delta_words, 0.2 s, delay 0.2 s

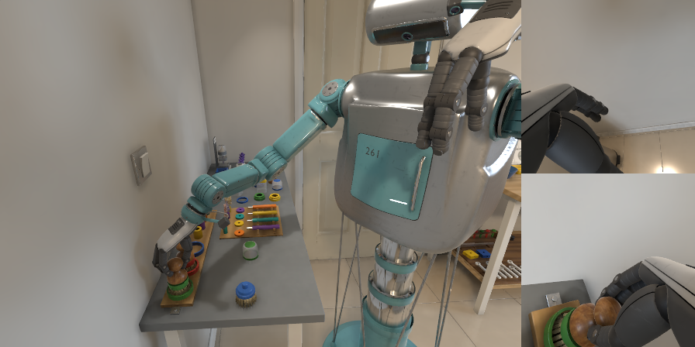R -249 477 564, -12 99 3, -81 -8 -58, 20, tips 15 27 124, 24 62 125, 7 62 125. L 220 78 305, 0 100 0, 82 0 57, 96, tips 15 12 123, 21 -106 124, 4 -106 125. Base. Camera 570, -2 37 93, 100 5 0

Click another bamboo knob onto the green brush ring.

R right 1 down 13 away 1 close 16t502517495i499492498m499491497 L right 0 B500500500
